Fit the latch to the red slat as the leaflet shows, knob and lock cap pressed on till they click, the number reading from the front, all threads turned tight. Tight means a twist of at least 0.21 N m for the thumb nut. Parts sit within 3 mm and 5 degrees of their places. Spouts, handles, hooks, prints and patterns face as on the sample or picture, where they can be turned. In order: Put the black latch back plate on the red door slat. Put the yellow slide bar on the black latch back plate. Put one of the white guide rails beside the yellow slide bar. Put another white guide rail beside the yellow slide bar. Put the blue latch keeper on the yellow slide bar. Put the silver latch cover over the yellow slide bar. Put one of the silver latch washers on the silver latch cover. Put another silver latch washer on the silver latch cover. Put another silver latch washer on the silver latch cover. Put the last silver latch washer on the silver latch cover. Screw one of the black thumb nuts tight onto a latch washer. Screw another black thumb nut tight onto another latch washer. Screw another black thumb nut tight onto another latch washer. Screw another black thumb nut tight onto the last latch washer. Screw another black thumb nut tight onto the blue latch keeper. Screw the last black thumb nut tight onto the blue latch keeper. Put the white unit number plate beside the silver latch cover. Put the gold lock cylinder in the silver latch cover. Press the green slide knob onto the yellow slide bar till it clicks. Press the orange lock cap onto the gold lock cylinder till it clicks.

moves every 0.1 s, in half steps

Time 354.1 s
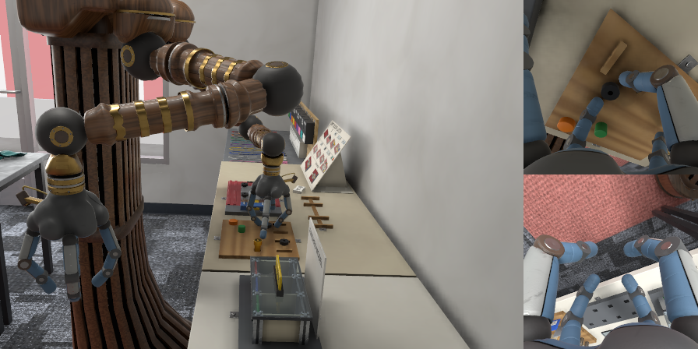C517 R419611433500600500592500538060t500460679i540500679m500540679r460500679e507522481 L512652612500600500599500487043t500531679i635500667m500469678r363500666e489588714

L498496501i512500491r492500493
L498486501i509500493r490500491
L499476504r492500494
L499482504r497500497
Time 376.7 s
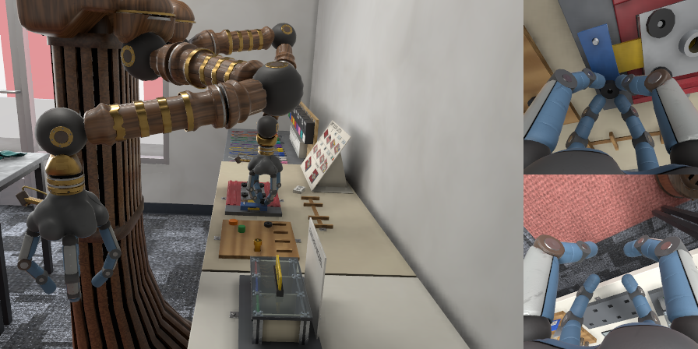C517 R419611432500600500592500538060t500460679i540500679m500540679r460500679e507522481 L507645654500600500439500579030t500524678i526500678m500474678r476499678e516495721

L497500503500396498500i503500501
L497500503500394498500
L498500501498394500500
L498500500498394500500r499500500
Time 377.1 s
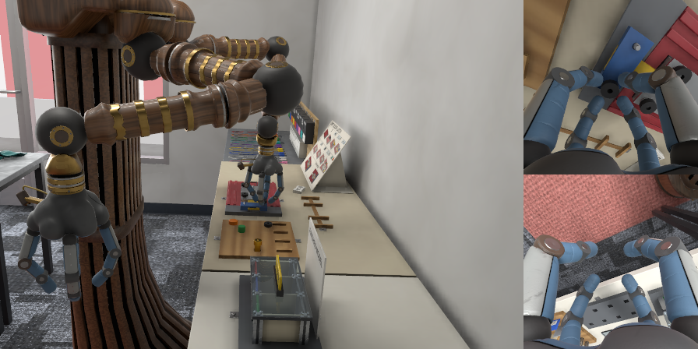C517 R419611433500600500592500538060t500460679i540500679m500540679r460500679e507522481 L507645654500600501400500510037t500529679i529500679m500472679r472500679e510508734

L498500500500394500500
L498500501500394498500
L497500503500392498500
L498500501500394500500
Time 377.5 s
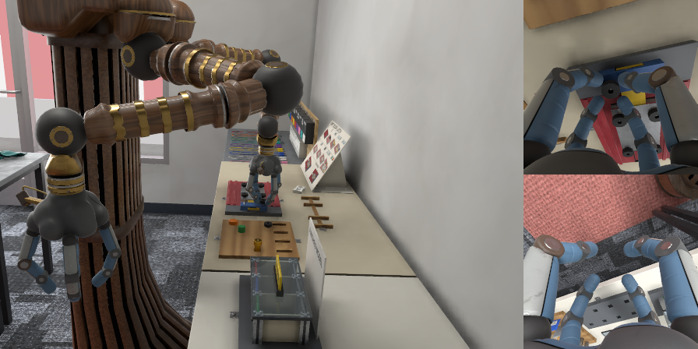C517 R419611433500600500592500538060t500460679i540500679m500540679r460500679e507522481 L507645654500600501425500434037t500529679i529500679m500472679r471500679e503523744

L500500502500394500500e461570531
L500500502500394498500
L498500501500394498500
L496500501500394500500e454576519
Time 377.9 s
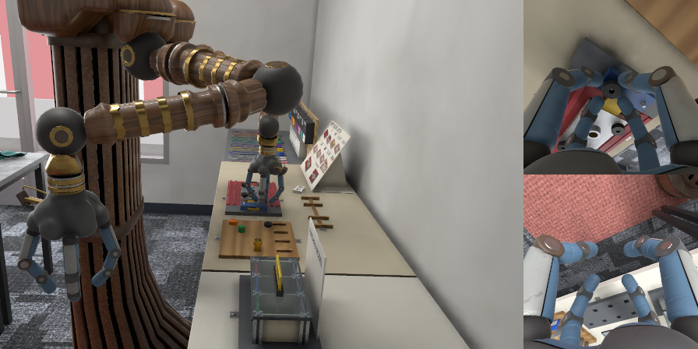C517 R419611433500600500592500538060t500460679i540500679m500540679r460500679e507522481 L507645654499600500497500400037t500529679i529500679m500472679r471500679e494538750

L498500501500394498500
L498500501500394498500
L498500501500394500500e451578504
L498500501500394500500
